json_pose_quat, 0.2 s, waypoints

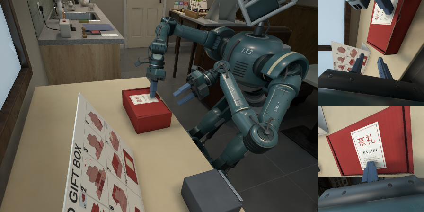R 513 -19 892, 17 28 -95, 4 -96 -27, 0. L 454 119 946, 87 3 -50, -50 -2 -87, 40. Base. Camera 787 700 1334, -33 -77 -54, -93 35 8
{"right": {"position": [0.513, -0.019, 0.892], "rotation": [0.140, -0.986, -0.008, -0.087], "gripper": 0.000}, "left": {"position": [0.454, 0.119, 0.946], "rotation": [0.361, -0.623, 0.601, -0.346], "gripper": 0.040}, "base": [0.000, 0.000, 0.000]}

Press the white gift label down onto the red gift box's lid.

{"right": {"position": [0.512, -0.019, 0.897], "rotation": [0.138, -0.987, -0.008, -0.084]}, "left": {"rotation": [0.362, -0.624, 0.600, -0.345]}}
